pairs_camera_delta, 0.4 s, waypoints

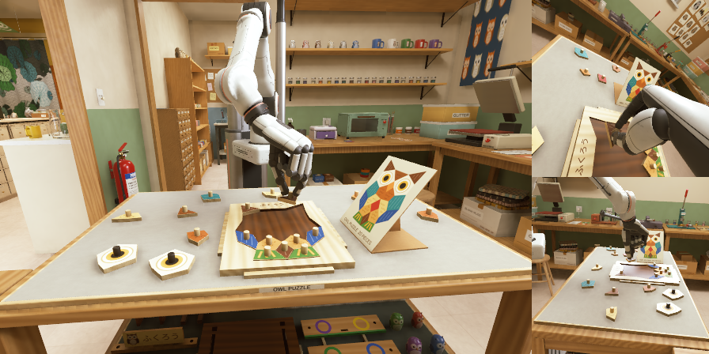R 64 30 641, 1 96 26, 95 7 -31, 0, tips 21 53 176, 23 82 178, 10 64 92, -14 60 82, -31 59 74. Base. Camera 1119, -1 -96 -27

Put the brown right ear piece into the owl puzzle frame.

position x=+22 y=+8 z=+30 rotation rx=+0.9 ry=-13.8 rz=-4.4 thumb thumb_x=+1 thumb_y=+5 thumb_z=-1 index index_x=+1 index_y=-5 index_z=-1 middle middle_x=+0 middle_y=+0 middle_z=+0 ring ring_x=+0 ring_y=+0 ring_z=+0 little little_x=+1 little_y=+0 little_z=+0 | base forward=+0 left=+0 turn_left=+0.0
